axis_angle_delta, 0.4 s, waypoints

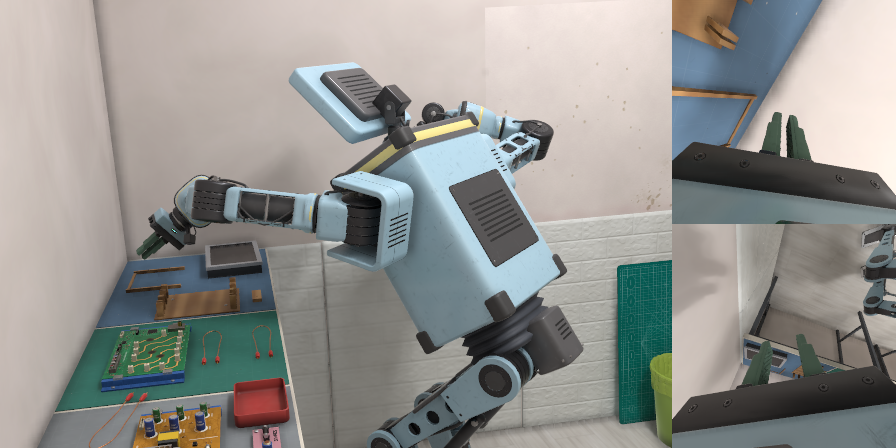R 376 -381 1012, 35 36 -86, -93 24 -28, 35. L 750 322 903, 58 55 -60, 17 64 75, 9. Base. Camera -808 1466 1411, 60 -76 -24, -79 -61 -6

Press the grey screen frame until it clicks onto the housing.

right position: 7.5 5.1 -1.8; rotation: -0.42 -0.71 0.56 20.7; gripper: 2.5
left position: -2.9 -8.5 -2.5; rotation: -0.91 0.35 -0.21 19.8; gripper: 0.0
base: 0.0 0.0 0.0
